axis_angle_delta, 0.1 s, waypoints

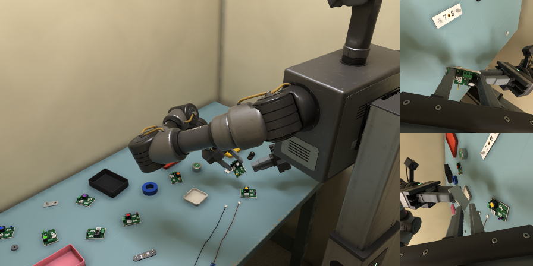R 306 46 102, 51 76 -40, -11 -40 -91, 13. L 363 100 106, -39 -57 -72, -43 -58 69, 44. Base. Camera -436 889 954, 66 -52 -54, -61 -79 1

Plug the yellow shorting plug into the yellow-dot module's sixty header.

right position: 0.4 -1.1 -0.6; rotation: -0.86 -0.40 0.31 18.6
left position: 1.2 -0.9 -1.5; rotation: 0.59 0.47 0.66 18.1; gripper: 3.4
base: 0.0 0.0 0.1
